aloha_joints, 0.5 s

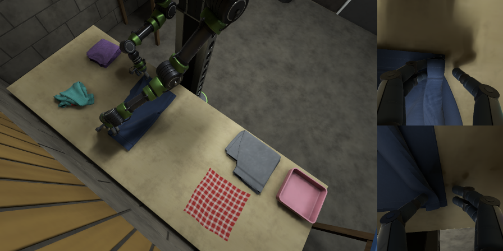R joints 3 -32 117 39 -89 86, 249 -163 25, -2 -1 -100, 0 -100 1, 44, tips 0 -31 145, 12 30 146, -12 30 146. L joints -20 36 38 42 -56 87, 663 -51 27, 21 -1 -98, 0 -100 1, 44, tips 0 31 146, 12 -30 147, -12 -30 146. Torso joints 693. Base. Camera 729 473 1113, -33 -14 -93, -59 80 8
[-0.353, 0.631, 0.666, 0.741, -0.976, 1.517, 0.35, 0.000, 0.031, 0.146, 0.012, -0.030, 0.147, -0.012, -0.030, 0.146, 0.053, -0.553, 2.040, 0.681, -1.554, 1.495, 0.35, 0.000, -0.031, 0.145, 0.012, 0.030, 0.146, -0.012, 0.030, 0.146, 0.693, 0.000, 0.000, 0.000]

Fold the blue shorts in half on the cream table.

[-0.407, 0.661, 0.595, 0.808, -0.877, 1.474, 0.35, 0.000, 0.032, 0.146, 0.012, -0.030, 0.146, -0.012, -0.030, 0.146, 0.194, -0.501, 2.023, 0.610, -1.707, 1.441, 0.35, 0.000, -0.031, 0.145, 0.012, 0.030, 0.146, -0.012, 0.030, 0.146, 0.693, 0.000, 0.000, 0.000]
